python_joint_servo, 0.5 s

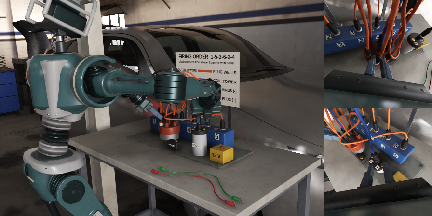R joints 107 87 -117 108 120 -46 -49, 452 -329 994, 40 57 -72, 81 -58 0, 27. L joints 91 12 -105 116 38 -69 88, 433 -84 974, 61 -35 -71, -50 -87 0, 15. Torso joints 420. Base. Camera -507 -1169 1330, 65 73 -22, 74 -67 -5
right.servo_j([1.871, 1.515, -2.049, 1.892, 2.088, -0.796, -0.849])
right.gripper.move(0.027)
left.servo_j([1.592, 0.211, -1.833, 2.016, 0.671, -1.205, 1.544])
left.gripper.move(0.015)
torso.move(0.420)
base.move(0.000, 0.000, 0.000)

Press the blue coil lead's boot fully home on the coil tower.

right.servo_j([1.855, 1.455, -2.070, 1.888, 2.080, -0.734, -0.816])
left.servo_j([1.565, 0.206, -1.852, 1.999, 0.643, -1.192, 1.548])
left.gripper.move(0.000)
torso.move(0.421)
